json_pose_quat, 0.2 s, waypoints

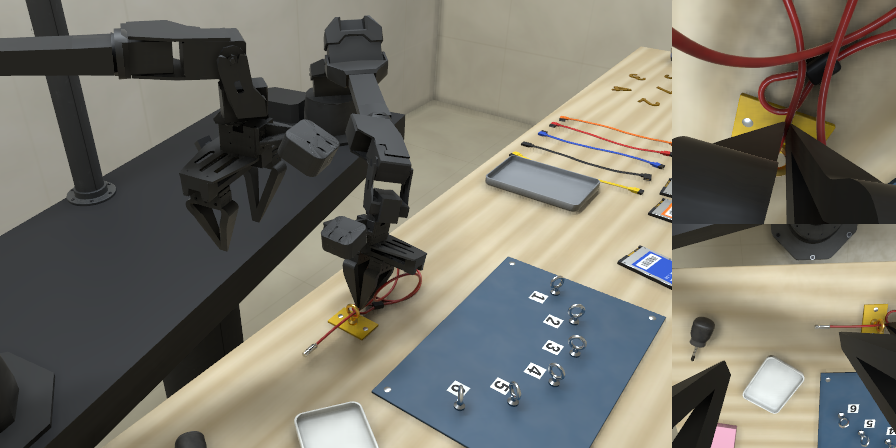R 308 -220 231, -3 -1 -100, -2 100 0, 66. L 380 -59 31, -8 -29 -95, 99 -13 -4, 3. Camera 698 -721 627, -40 75 -53, 89 46 -2
{"right": {"position": [0.308, -0.220, 0.231], "rotation": [0.014, 0.012, -1.000, 0.003], "gripper": 0.066}, "left": {"position": [0.380, -0.059, 0.031], "rotation": [0.084, 0.741, 0.654, -0.126], "gripper": 0.003}}

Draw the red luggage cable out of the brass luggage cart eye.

{"right": {"rotation": [0.014, 0.013, -1.000, 0.002]}, "left": {"gripper": 0.000}}
